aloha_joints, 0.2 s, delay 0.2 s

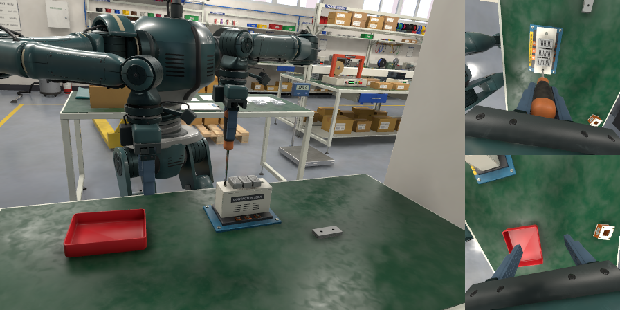R joints 88 66 -90 111 -92 87 -25, 423 -304 189, 2 0 -100, 94 -35 2, 80. L joints 97 4 -90 90 -82 90 148, 396 -67 249, -1 0 -100, 88 -47 -1, 29. Torso joints 457. Base. Camera 960 -567 470, -69 63 -35, 65 75 8
[1.701, 0.070, -1.574, 1.577, -1.436, 1.579, 2.592, 0.27, 1.528, 1.153, -1.570, 1.941, -1.610, 1.525, -0.428, 0.73, 0.457, 0.000, 0.000, 0.000]

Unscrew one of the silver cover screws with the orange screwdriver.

[1.715, 0.070, -1.576, 1.576, -1.422, 1.579, 2.666, 0.01, 1.529, 1.153, -1.569, 1.943, -1.611, 1.525, -0.427, 0.73, 0.457, 0.000, 0.000, 0.000]
